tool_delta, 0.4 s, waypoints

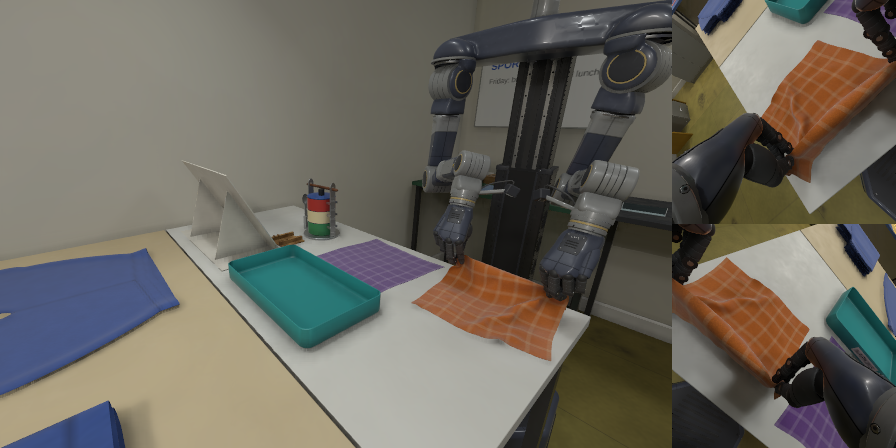R 313 334 721, 18 96 21, -63 28 -73, 0, tips 12 37 124, 23 44 124, 7 49 126, -10 43 56, -22 42 51. L 451 334 554, 25 96 14, 84 -28 47, 0, tips 17 -39 122, 25 -49 125, 5 -42 123, -10 -43 56, -22 -42 51. Base. Camera 399, 0 32 95, 100 0 0

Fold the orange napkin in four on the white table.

R494529438488500502500t509545474i492482489m497478485r500500500l501499500 L489468439512499503500t504466480i491523488m497515488r500500500l500500500
